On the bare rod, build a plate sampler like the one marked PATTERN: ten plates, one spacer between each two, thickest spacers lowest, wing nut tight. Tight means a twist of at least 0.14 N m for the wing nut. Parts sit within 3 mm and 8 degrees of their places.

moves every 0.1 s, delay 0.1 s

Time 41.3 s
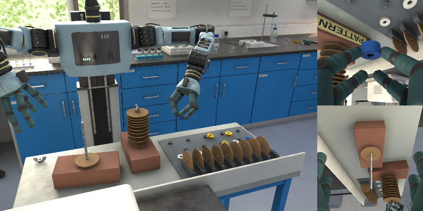C524 R408579413537593505485500599112t519434631i519566631m481566631r481434631e333527465 L515597459468579448585500448022t519520631i519482630m481490628r481511628e551543561

L446445472500501500500t500492497r500497499
L444449472
L441453470499502501500i500513495
L438461467e474470445
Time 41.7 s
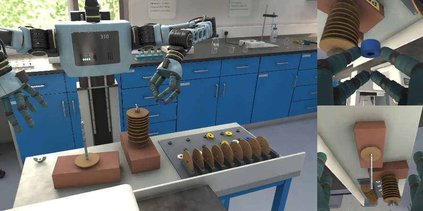C524 R408579413537593505485500599112t519434631i519566631m481566631r481434631e333527465 L495575446468580449585500447022t519519630i519482630m481493627r481508627e547530540

L435470465e467472443
L432481464e460476442
L430491464499501500500e455483443
L429501463e450490445
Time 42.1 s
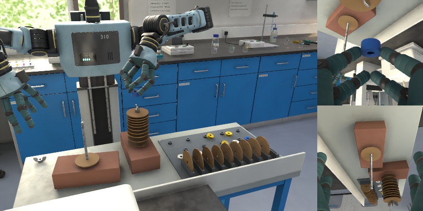C524 R408579413537593505485500599112t519434631i519566631m481566631r481434631e333527465 L475566435467579449584500446022t519520630i519482630m481493627r481508627e539522525

L431509464e446497448
L437518467e448504455
L446526473e453510463
L461530482e466513474
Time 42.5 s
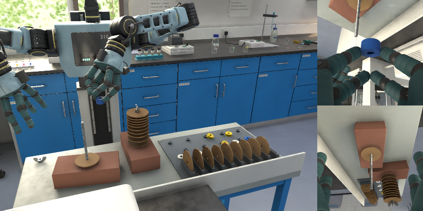C524 R407580413537593505485500599112t519434631i519566631m481566631r481434631e333527465 L450568421467580450584500445022t519519630i519482630m481493627r481508627e521520506

L476529490e479513484
L490520497e491510492
Le497505497
L501504501t500494499i500511497m500499501r500502501
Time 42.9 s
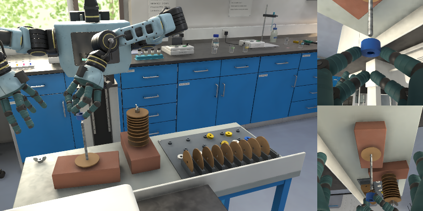C524 R407580413537593505485500599112t519434631i519566631m481566631r481434631e333527465 L439578416467579449584500445022t519519630i519482630m481493627r481508627e511523499

Lt500497499i500507498m500494502r500506502
L501500501t500498500i500505499m500493503r500507503
Lr500506502
Lm500497501
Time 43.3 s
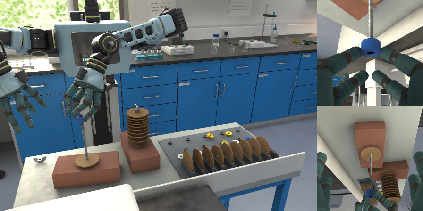C524 R407579413537593505485500599112t519434631i519566631m481566631r481434631e333527465 L439579416467579448584500445023t519520630i519482631m481489628r481512628e511524498

L502499502t500495499i500507498m500501500r500500499
L503499502
hold
L502499502500501500500
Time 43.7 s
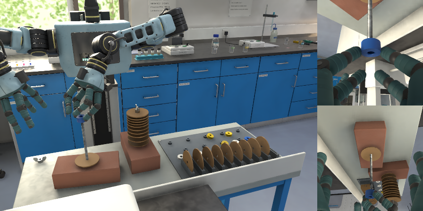C524 R407580413537593505485500599112t519434631i519566631m481566631r481434631e333527465 L440579416467579448584500445023t519520631i519481631m481487629r481514629e511524499

hold
hold
hold
L500500502
hold
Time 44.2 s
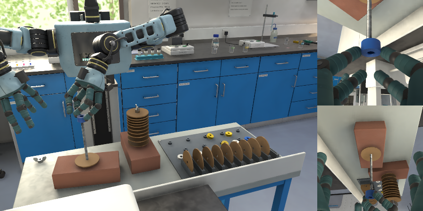C524 R407580413537593505485500599112t519434631i519566631m481566631r481434631e333527465 L440579416466579449583500445023t519520631i519481631m481488629r481513628e512524499

L499501503
L499501503
L500504503
L500506502
L501508502
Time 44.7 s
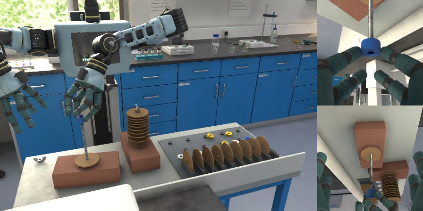C524 R407579413537593505485500599112t519434631i519566631m481566631r481434631e333527465 L439580417466579449583500445023t519520631i519481631m481488629r481513628e512524499

L500510501
L500516502
L501524502
L501531502e497511495
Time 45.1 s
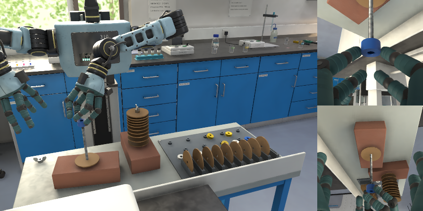C524 R407579413537593505485500599112t519434631i519566631m481566631r481434631e333527465 L439583416466579449583500445023t519520631i519481631m481488629r481513628e512526498

L501534501e496512495
L501536501e495514494
L501536502t500495499i500508498r500499501e496518494
L501536502i500507498r500500501e495518494
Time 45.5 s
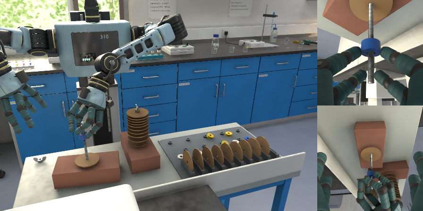C524 R407580413537593505485500599112t519434631i519566631m481566631r481434631e333527465 L439595416466579449583500445023t519520631i519481631m481488629r481513628e511530496

L500536502e495518495
L500533502e494516495
L501529502i500509497m500501499r500499499
L501519502i500507498m500499500r500501500
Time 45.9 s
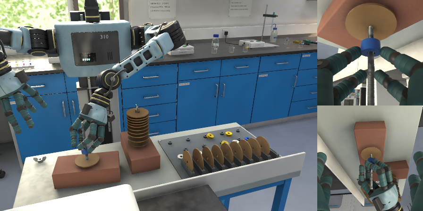C524 R407579413537593505485500599112t519434631i519566631m481566631r481434631e333527465 L439609416466579449583500445023t519520631i519481631m481488629r481513629e509537494

Lr500501500
Lr500501501
hold
hold
hold
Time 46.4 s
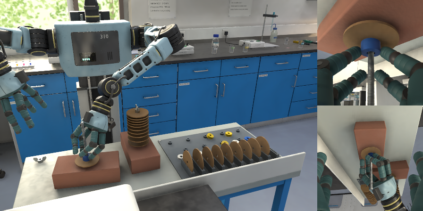C524 R407580413537593505485500599112t519434631i519566631m481566631r481434631e333527465 L439613417466579449583500445023t519520631i519481631m481487629r481514630e508538494

Lt500497499i500506498
Lt500499500i500502500
Lt500501500i500499500m500499500r500501500
Lt500503500i500497500m500497500r500504500
Lt500505500i500495500m500494500r500506500
Lt500506500i500494500m500490501r500509501
Lt500503500m500491502r500508501
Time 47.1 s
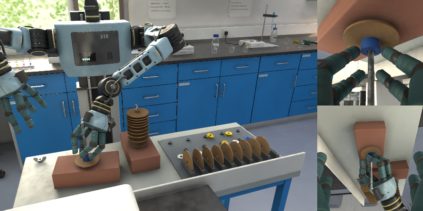C524 R407580413537593505485500599112t519434631i519566631m481566631r481434631e333527465 L439613417466579449583500445031t519524631i519478631m481484629r481518630e508538494

Lm500493502r500506501
L501499502
L503496505m500497501
L506493509m500498500
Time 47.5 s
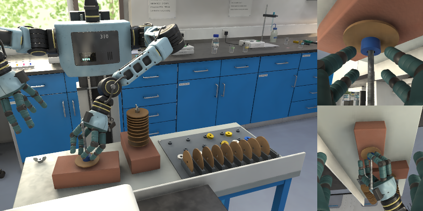C524 R407580413537593505485500599112t519434631i519566631m481566631r481434631e333527465 L439613417466579449583500445037t519526631i519474631m481476631r481524631e508538494

L510486516r500501500
L516478522500499500500
L525464528500497500500
L535453531500494500500e536467530
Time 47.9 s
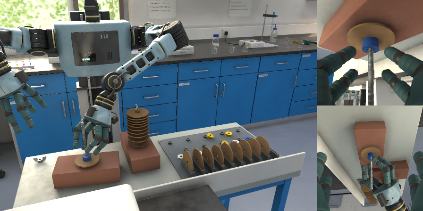C524 R407580413538593505485500599112t519434631i519566631m481566631r481434631e333527465 L443607422467579448584500445037t519526631i519474631m481474631r481525631e516532499

L546448528500488501500e538466537
L554449522500483500500e535469540
L561452518500479500500e534475543
L565456516500479500500e532482544
